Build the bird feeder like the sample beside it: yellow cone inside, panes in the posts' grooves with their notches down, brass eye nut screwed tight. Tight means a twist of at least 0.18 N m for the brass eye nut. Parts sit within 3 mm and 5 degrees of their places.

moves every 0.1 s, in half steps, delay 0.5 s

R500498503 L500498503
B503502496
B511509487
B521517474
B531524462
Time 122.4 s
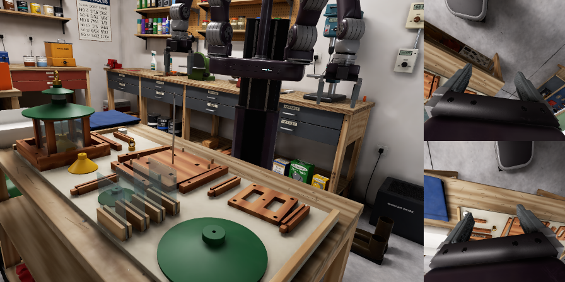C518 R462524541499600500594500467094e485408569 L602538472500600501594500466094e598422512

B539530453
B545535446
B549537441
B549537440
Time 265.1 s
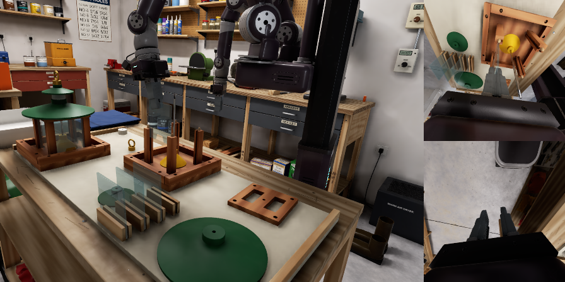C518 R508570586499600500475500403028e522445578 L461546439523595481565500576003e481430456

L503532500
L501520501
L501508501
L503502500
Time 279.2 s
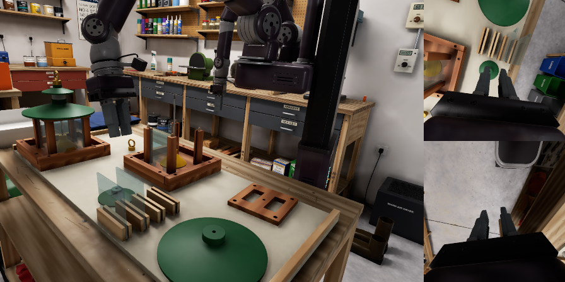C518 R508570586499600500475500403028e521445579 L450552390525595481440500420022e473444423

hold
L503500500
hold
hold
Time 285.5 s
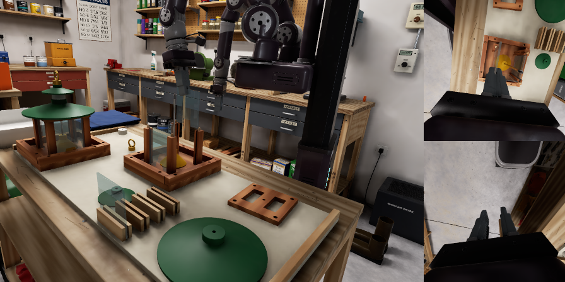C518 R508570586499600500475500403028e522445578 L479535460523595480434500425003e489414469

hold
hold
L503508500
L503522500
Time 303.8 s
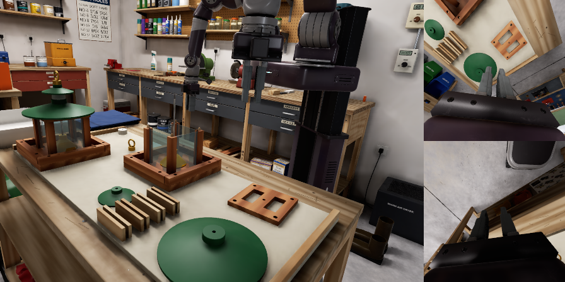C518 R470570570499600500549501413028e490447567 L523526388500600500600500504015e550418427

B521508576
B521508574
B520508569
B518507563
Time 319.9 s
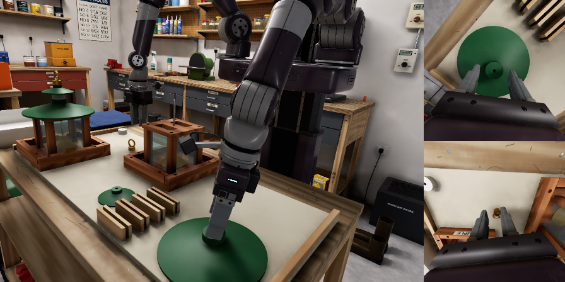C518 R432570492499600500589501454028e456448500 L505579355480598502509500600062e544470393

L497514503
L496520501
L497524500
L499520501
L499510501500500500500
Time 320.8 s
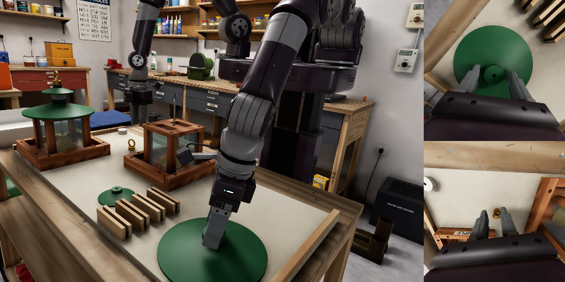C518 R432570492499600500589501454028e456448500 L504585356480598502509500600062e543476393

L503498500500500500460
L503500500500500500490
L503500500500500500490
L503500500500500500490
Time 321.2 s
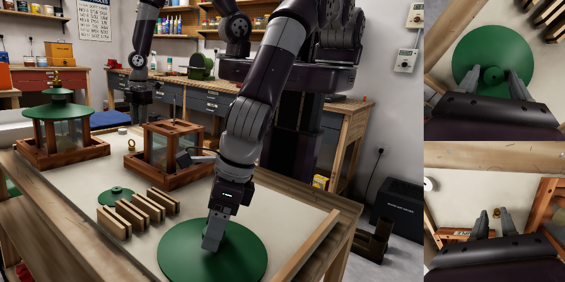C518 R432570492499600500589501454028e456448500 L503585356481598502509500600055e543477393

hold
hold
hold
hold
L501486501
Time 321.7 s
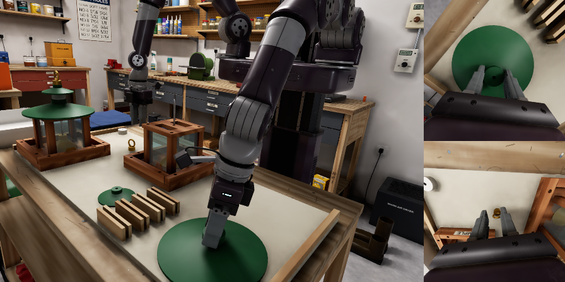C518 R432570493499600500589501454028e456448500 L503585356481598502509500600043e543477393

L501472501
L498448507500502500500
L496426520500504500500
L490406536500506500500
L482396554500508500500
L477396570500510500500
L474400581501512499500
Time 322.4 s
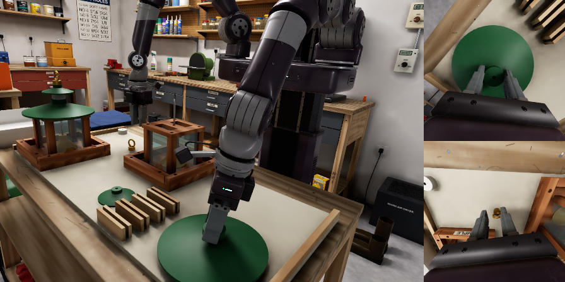C518 R432570492499600500589501454028e456448500 L503580356481598502509500600043e543472393

L472406588501514499500
L471408589501514501500
L470414592503514500500
L469418596501516499500
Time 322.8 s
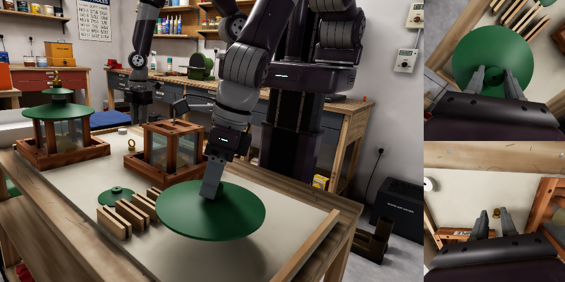C518 R432570492499600500589501454028e456448500 L499559366481598502515501599043e541450401

L466422599500516500500
L464428603501514501500
L464436609501514501500
L464444612503514500500
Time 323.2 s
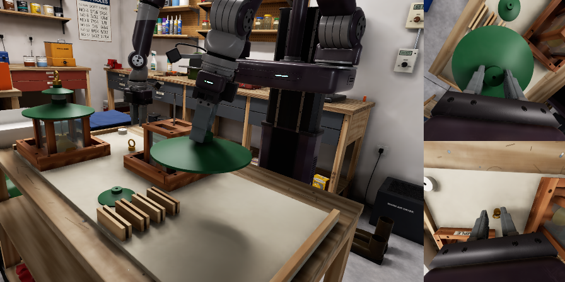C518 R432570493499600500589501454028e456448500 L493540386481598504524500597043e541433415

L464456609503512500500
L464466603501510501500
L467474600501508501500
L469480599501506501500
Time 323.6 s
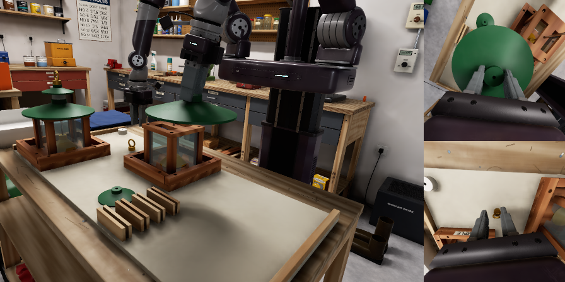C518 R432570493499600500589501454028e456448500 L485525408482598506535501594043e541422430

L471488589
L474496575500502500500
L483510553
L491522535
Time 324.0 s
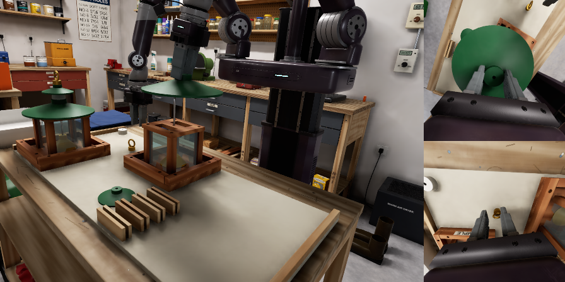C518 R432570493499600500589501454028e456448500 L477518430483598508542500591043e540418442

L496520517
L501512504501500501500
L504506502
hold
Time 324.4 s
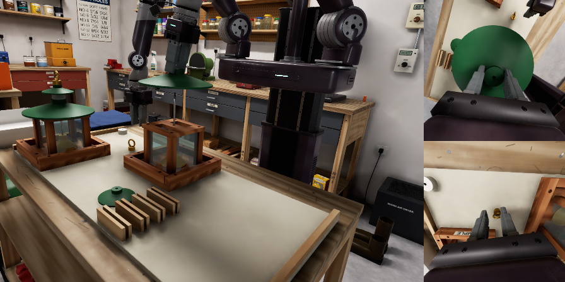C518 R432570493499600500589501454028e456448500 L471518446483598507543501590043e537419450

L503496500
hold
hold
hold
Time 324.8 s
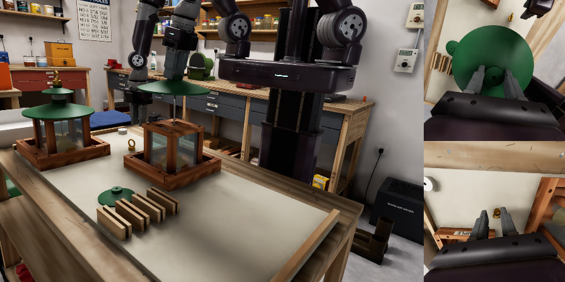C518 R432570492499600500589501454028e456448500 L471522448483598508543500590043e535421450

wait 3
L504502502
L504506502
L503508500
L503508500
L504508502
L504508502
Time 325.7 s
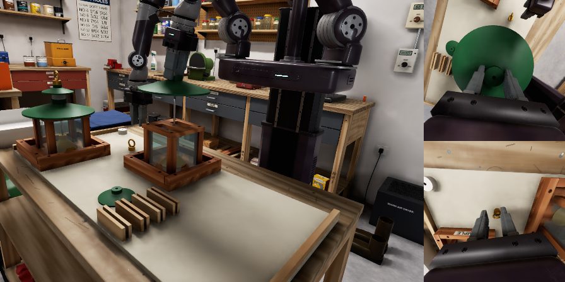C518 R432570493499600500589501454028e456448500 L471523448483598508544500590043e535422450

L503508500
L503508500
L503508500
L504508502
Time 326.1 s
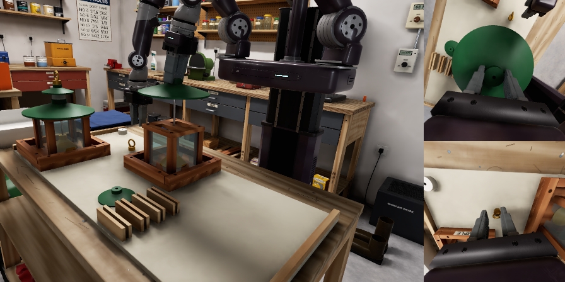C518 R432570493499600500589501454028e456448500 L471525449483598508544500590043e534423450

L503506500
L503506500
L503496500
hold
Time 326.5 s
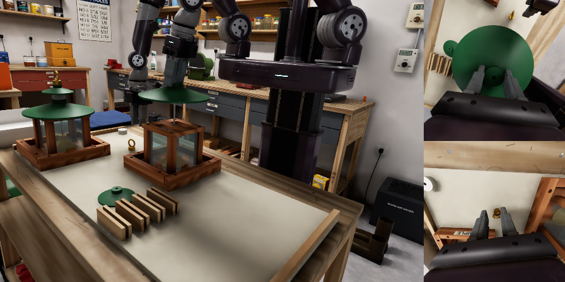C518 R432570493499600500589501454028e456448500 L471527449483598508544500590043e533424450

hold
hold
hold
hold
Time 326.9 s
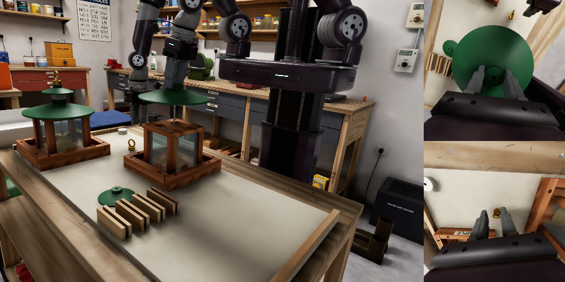C518 R432570493499600500589501454028e456448500 L471528449483598508544500590043e532424450

hold
L501498501
L500500500
L499500501
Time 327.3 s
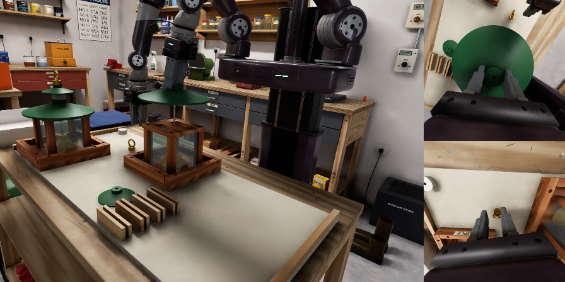C518 R432570493499600500589501454028e456448500 L471528449483598508544500590043e532424450

L499500501500500503500
L501500501
L504500502
L506500503
L508500503
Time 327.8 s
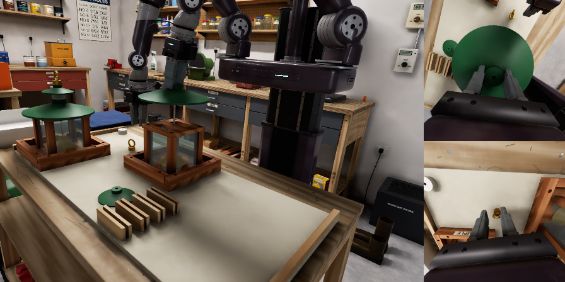C518 R432570493499600500589501454028e456448500 L471528449483598508544500590043e532425450

L507500502
L503500500
L501500499
L500498497
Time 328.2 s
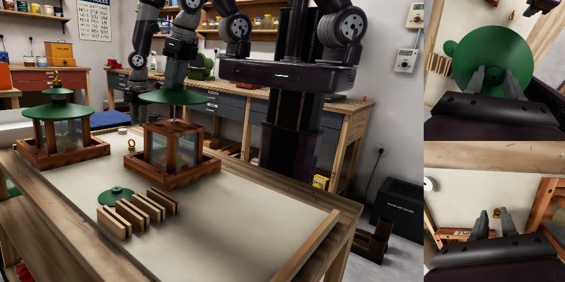C518 R432570493499600500589501454028e456448500 L471528449482598508544501590043e532424450

hold
hold
hold
hold
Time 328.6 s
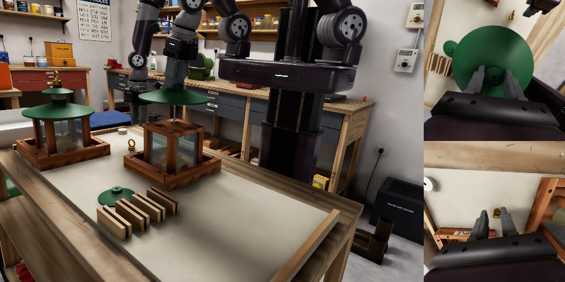C518 R432570493499600500589501454028e456448500 L471528449482598508544501590043e532424450

L503508500
L503520500
L503538500
L503552500
L501558501
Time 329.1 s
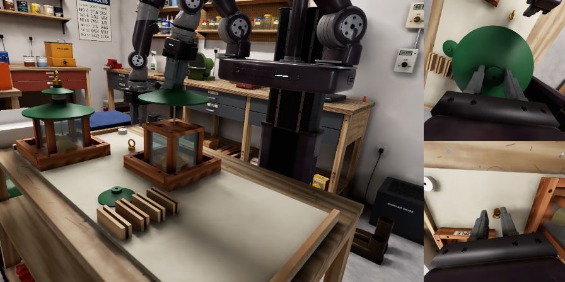C518 R432570493499600500589501454028e456448500 L471529448482598508544500590043e532424450

L501554501
L503544500
L503532500
L503518500
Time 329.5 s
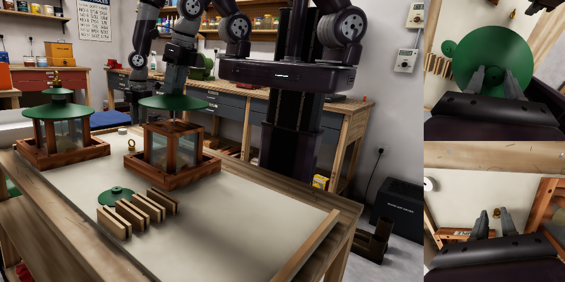C518 R432570493499600500589501454028e456448500 L471534448482598508544501590043e530427450

L503506500
L503500500
hold
hold
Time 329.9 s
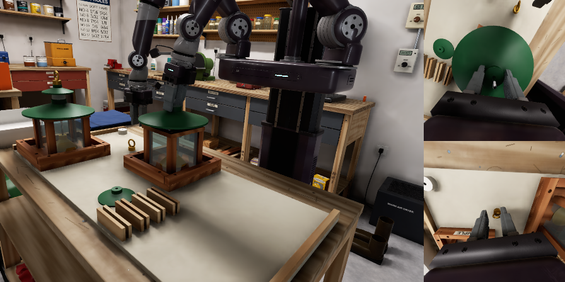C518 R432570493499600500589501454028e456448500 L471547448482598508544501590043e524436449

L503500500500500500510
L503500500499500501509
hold
hold
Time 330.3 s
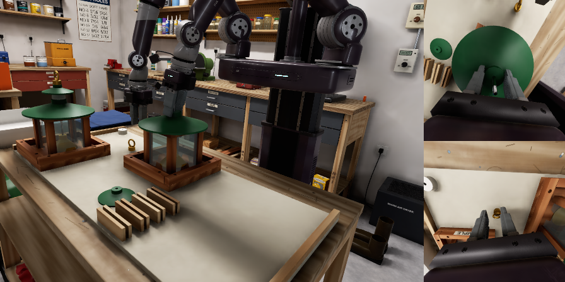C518 R432570493499600500589501454028e456448500 L471549448482598508544500590043e524437449

hold
hold
R494500511500498500500 L503484500
R485504525500492500526 L503470500
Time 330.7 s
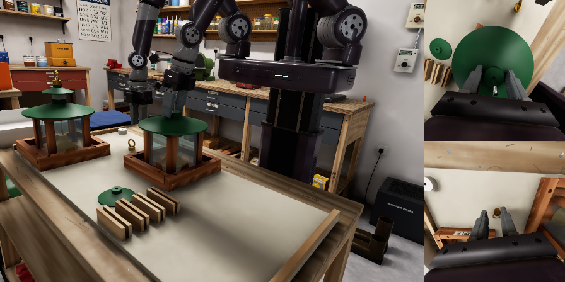C518 R432570493499600500589501454028e456448500 L471549448482598508544501590052e524437449

R470506547500482500500 L510462493
R455508566500472500500 L522462483499500499500
R441508584501456501500 L544476462497502497500
R433506596501442501500 L569494439497502494500
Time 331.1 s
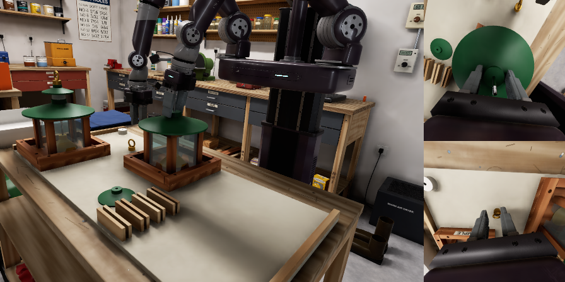C518 R431571493499600500589501455028e456448500 L471548448481598508544501590052e524436449

R432506597501442501500 L587510420496504493500
R438508589501448501500 L597522411495504491500
R447516576501460501500 L603530408495504488500
R458524560501474501500 L603530408494506487500
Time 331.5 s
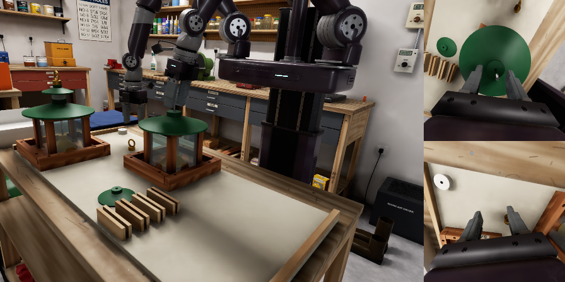C518 R421573507500600500597500475054e451452510 L475541444482598507544502590052e529430447

R474532540 L602530407494506487500
R489536521 L602530407494504487500
R498530507 L600528411495504488500
R501518501 L593524418495504491500
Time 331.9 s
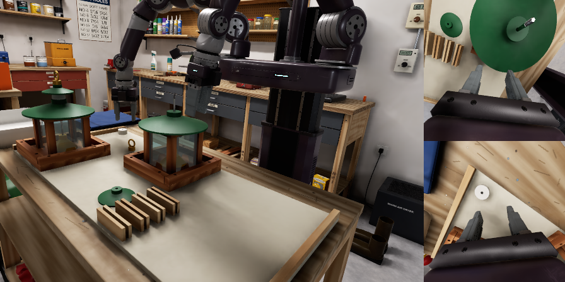C518 R409575524500600500599500510054e447458521 L492544428487599505546501589052e534427439

R500506500500498503500 L581522429496504493500
L572518439497502494500
L557514450
L544510462
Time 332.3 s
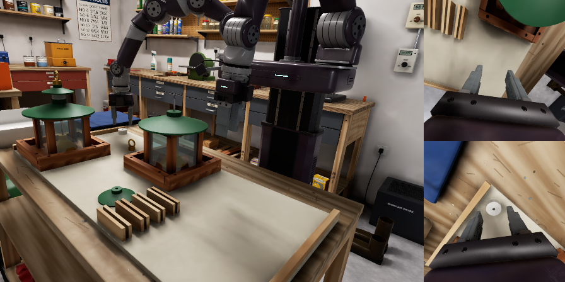C518 R404583532500600500598500518054e444469527 L516551406496600502550500586052e542430422

R503498500 L530506473
L518502484
L510500493
hold
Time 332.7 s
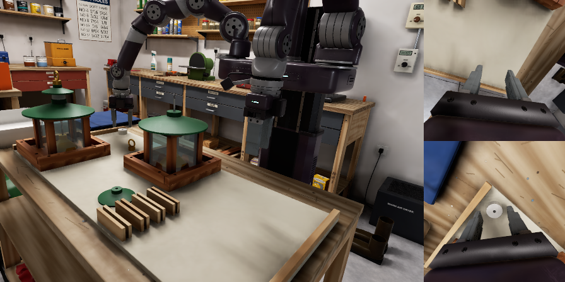C518 R403584532499600500598501519054e444470527 L530555393500600501552499586052e549433411

hold
hold
hold
hold
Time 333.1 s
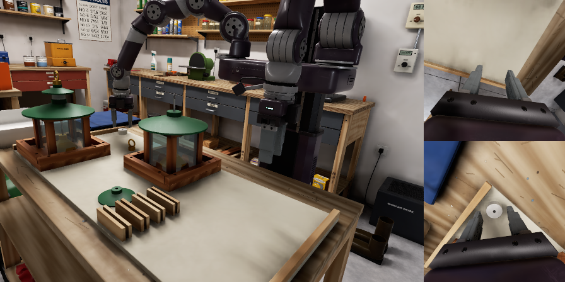C518 R403584532499600500598501519054e444470527 L534556389500600501552499586052e551434409

hold
R503496500
hold
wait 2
R504506499
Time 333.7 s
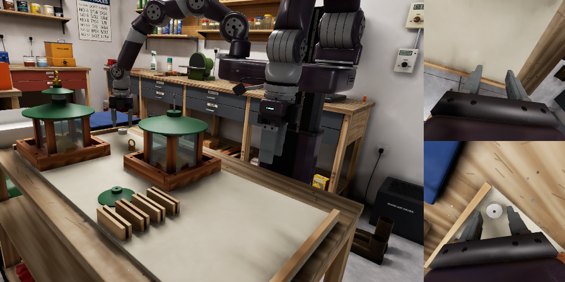C518 R403584532499600500598501519054e444470527 L534556389500600500552500586052e551434409

R504516499
R503524500500502500500
R501526501
R503520500
R503512500
hold
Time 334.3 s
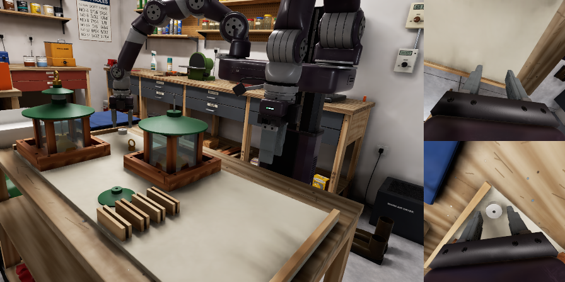C518 R404586532499600500598501519054e443471527 L534556389500600500552500586052e551434409

hold
R503498500501500501460
R503498500501500501460
R503498500500500500462
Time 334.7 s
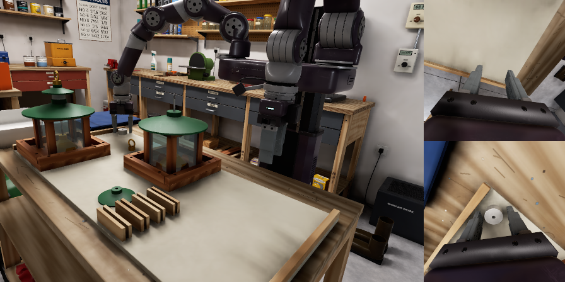C518 R404591532499600500598501518054e443476527 L534556389500600500552500586052e551434409

hold
hold
hold
R503486500
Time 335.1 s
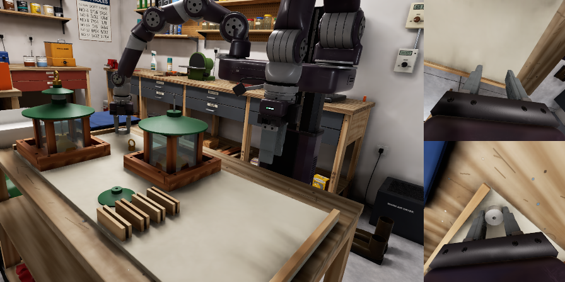C518 R404591532499600500598501518037e443476527 L534556389500600500552500586052e551434409

R506470497
R513452485
R528440469
R545432445500502500500
R560428429
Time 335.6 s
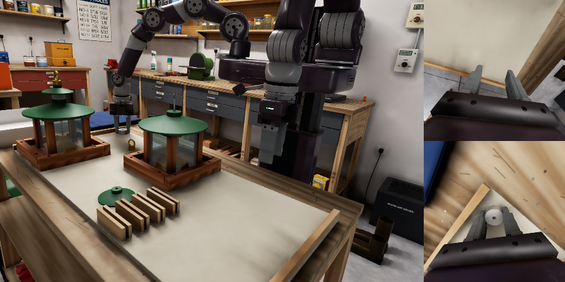C518 R404591532499600500598501518036e443475527 L534556389500600500552500586052e551434409

R567428419499502499500
R572432415499504496500
R573434414499504496500
R573434411499504499500
